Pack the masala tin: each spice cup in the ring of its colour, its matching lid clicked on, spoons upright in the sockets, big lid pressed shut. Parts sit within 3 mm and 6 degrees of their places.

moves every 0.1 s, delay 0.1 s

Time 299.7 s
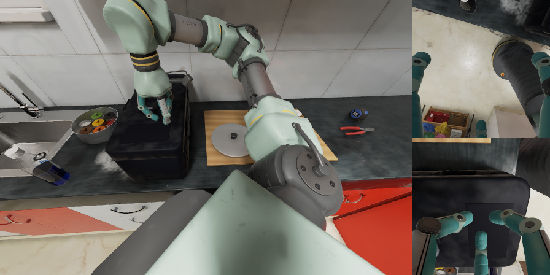C548 R465570335500600500455500411028t500478647i519511647m481511646e528531362 L374527278500600500567500574142t500582647i571459647m429459647e396492214 E452548

B474473500
B479478500
B484484500
B489489500
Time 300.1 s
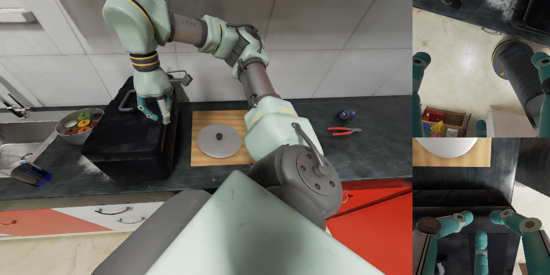C548 R464570335500600500455500411028t500478647i519511647m481511646e526531362 L374527278500600500567500574142t500582647i571459647m429459647e394492214 E452548

B494495500
hold
hold
hold
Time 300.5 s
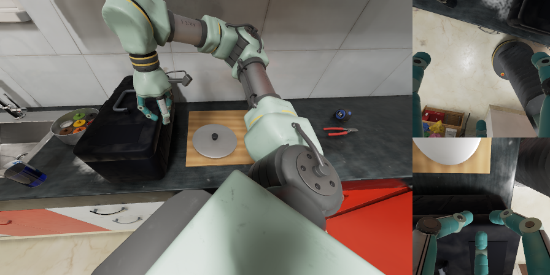C548 R464570335500600500455500411028t500478647i519511647m481511646e526531362 L374528278500600500567500574142t500582647i571459647m429459647e393492214 E452548

hold
hold
hold
hold
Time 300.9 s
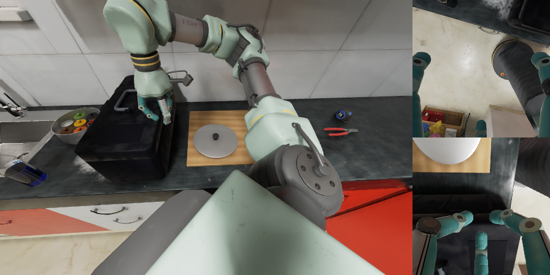C548 R465570335500600500455500411028t500478647i519511647m481511646e527531362 L375527278500600500567500574142t500582647i571459647m429459647e394492214 E452548

hold
R511505505
R524512512
R540521521
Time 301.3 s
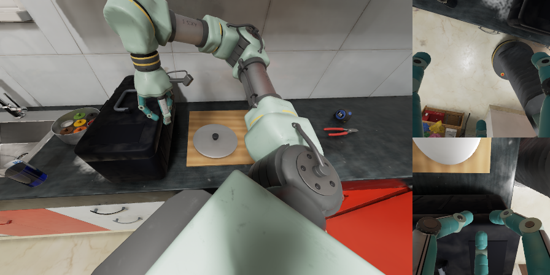C548 R466571336500600500455500411028t500478647i519511647m481511646e530532362 L375528278500600500567500574142t500582647i571459647m429459647e394492214 E452548

R551527528
R558530532
R561531533
R563529534
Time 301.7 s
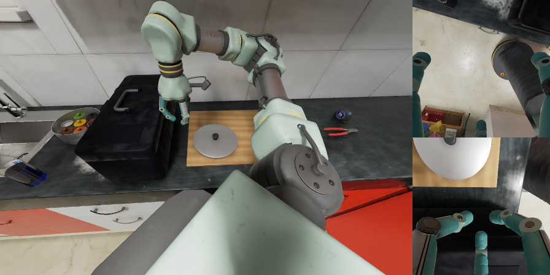C548 R481579345500600500455500411028t500478647i519511647m481511646e550539362 L375527278500600500567500574142t500582647i571459647m429459647e394492214 E452548

R564526534
R565522535
R566518536
R566516536
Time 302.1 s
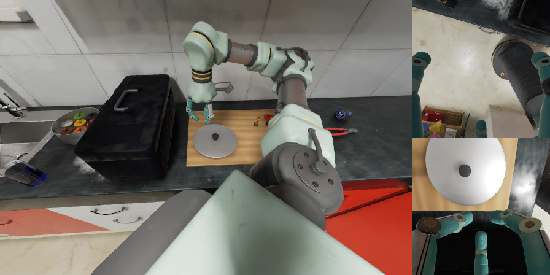C548 R501588356499600500455500411028t500478647i519511647m481511646e572546355 L375527278500600500567500574142t500582647i571459647m429459647e394492214 E452548

R567514537
R567514537
R567513537
R567513536
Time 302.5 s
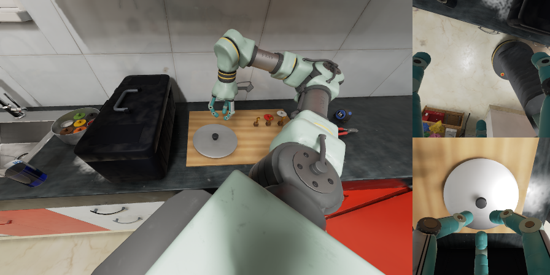C548 R521593368499600500455499411028t500478647i519511647m481511646e588550345 L375527278500600500567500574142t500582647i571459647m429459647e394492214 E452548

R567513536
R567513536
R567513537e520507479
R567513537e514507483
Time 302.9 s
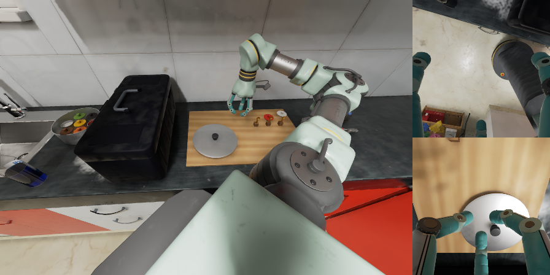C548 R541597380499600499455499411028t500478647i519511647m481511646e597553337 L374527278500600500567500574142t500582647i571459647m429459647e393492214 E452548

R567513537
R567513537
R568513537
R568513536
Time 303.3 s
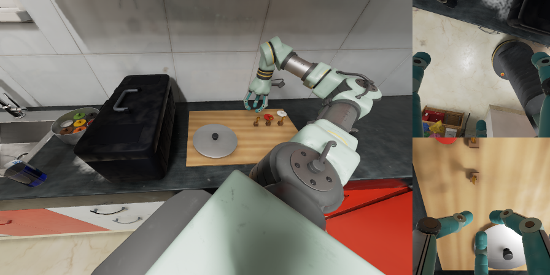C548 R562602392499600499455499411028t500478647i519511647m481511646e601554333 L374527278500600500567500574142t500582647i571459647m429459647e393492214 E452548

R567513536
R564518535
R557524532
R542530523
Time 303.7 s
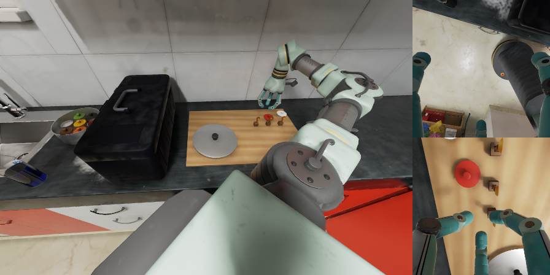C548 R583607404499600499455499411028t500478647i519511647m481511646e598553336 L374527278500600500567500574142t500582647i571459647m429459647e393492214 E452548

R526530514
R512522506
hold
hold
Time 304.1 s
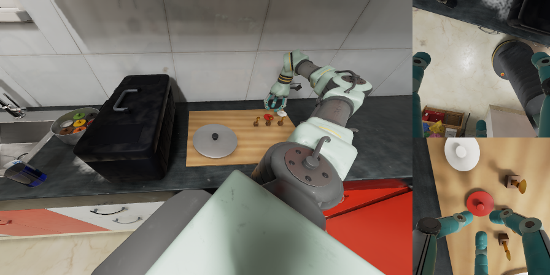C548 R591616408500600499455499411028t500478647i519511647m481511646e596553338 L374527278500600500567500574142t500582647i571459647m429459647e393492214 E452548

hold
hold
hold
R500507499i499500500
R500515499
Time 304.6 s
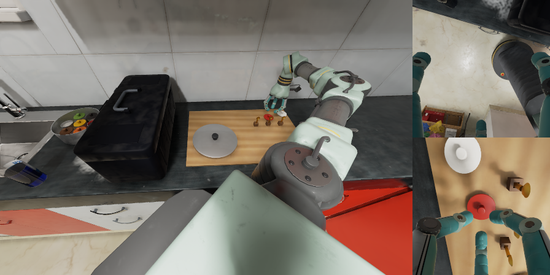C548 R591617409500600500455500411028t500478647i519511647m481511646e596553338 L374527278500600500567500574142t500582647i571459647m429459647e393492214 E452548

R500522499
R500525499
R500523499
R500518498
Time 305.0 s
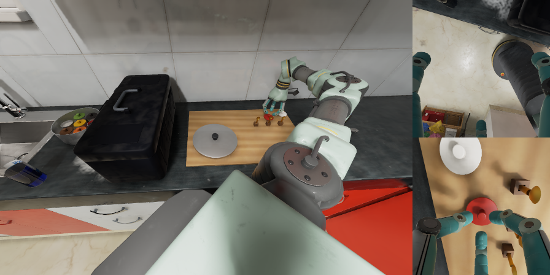C548 R591624409500600500455500411027t500478647i519511647m481511646e595554339 L374527278500600500567500574142t500582647i571459647m429459647e393492214 E452548

R500510498
R500504498
hold
hold
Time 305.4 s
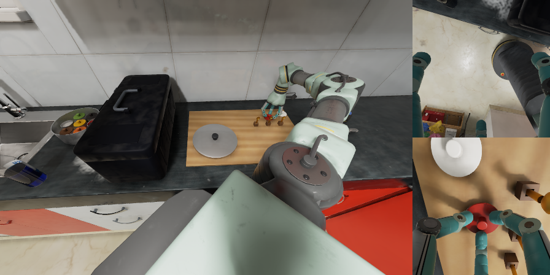C548 R591628409500600500455500411027t500478647i518511647m481511646e595554339 L374527278500600500567500574142t500582647i571459647m429459647e393492214 E452548

hold
Rt500505500i495498500m504498500
hold
Rt500505500i495497500m504498500
Rt500505500i496497500m504498500
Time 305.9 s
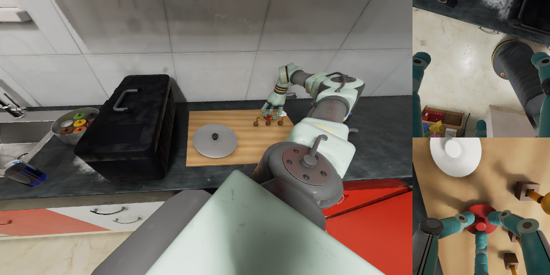C548 R591628409500600500455500411020t500482647i515509647m484509646e595554340 L374527278500600500567500574142t500582647i571459647m429459647e393492214 E452548

Ri497498500m504498500
Rt500504498i495497497m505497497
Rt500511494i486492491m514491491
Rt500513492i484491489m517489489
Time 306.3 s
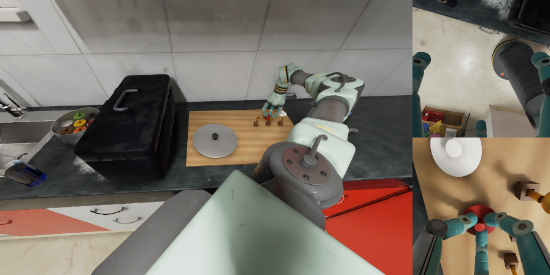C548 R591628409500600500455500411012t500486646i510506645m487509646e595554340 L374527278500600500567500574142t500582647i571459647m429459647e393492214 E452548

R500491498t500509495i490494494m511492493
R500478498t500509495m512491493
R499461498t500510495i489494494m513490492
R499445498t500511494i488494493
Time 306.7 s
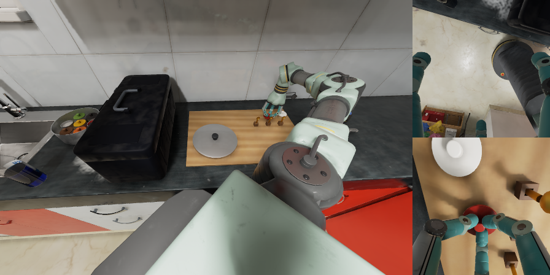C548 R591625409500600500455500411010t500486645i509505644m488508645e596554339 L374527278500600500567500574142t500582647i571459647m429459647e393492214 E452548

R491440493m514489491
R477444485t500513493i486492491m516488489
R462455476t500515492i484491489m518487488
R450468469t500517491i482490488m520486486
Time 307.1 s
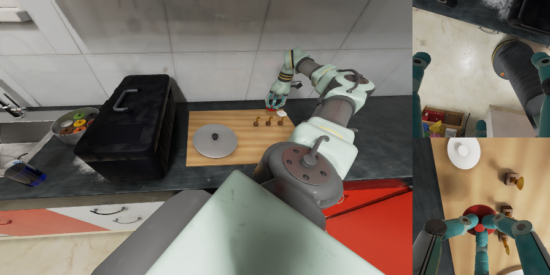C548 R587608407500600500455500411009t500486645i508505644m488508645e598552336 L374527278500600500567500574142t500582647i571459647m429459647e393492214 E452548

R442478465e508501493
R439483462t500516491i483490488e504503496
R437485462m519486486e500503501
R437486461e497501505
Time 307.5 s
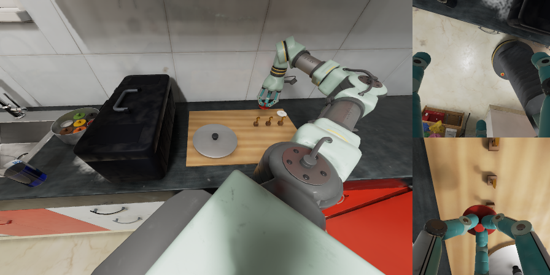C548 R570601397500600501455501411009t500487645i508505644m488508645e601552333 L374527278500600500567500574142t500582647i571459647m429459647e394492214 E452548

R436487461i484491489m518486487e493500509
R436487461e488500513
R436487461e484499517
R437487461e480498521
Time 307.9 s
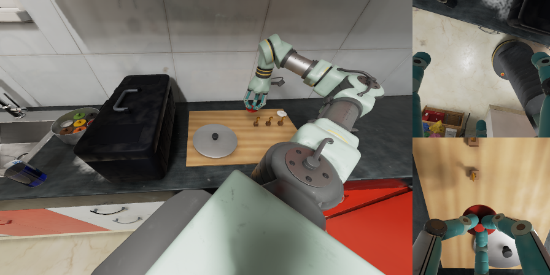C548 R550597385500600501455501411009t500487645i508505644m488508645e598552336 L374527278500600500567500574142t500582647i571459647m429459647e393492214 E452548

R437486462
R437486462
R437486461t500513493i487493491m515487489
R437487461t500510495i490495494m512488492
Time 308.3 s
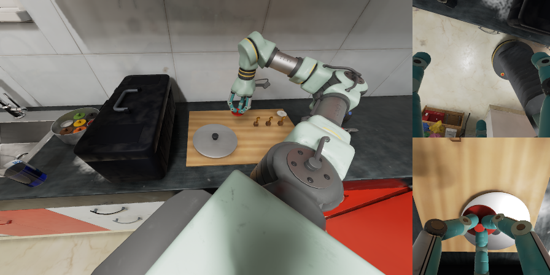C548 R531594374500600501455501411009t500487645i508505644m488508645e590551344 L374527278500600500567500574142t500582647i571459647m429459647e394492214 E452548

R437487461
R437487461t500512494i489494493m513488491
R438486461t500511494i490495494m512489492e446488530
R438484462
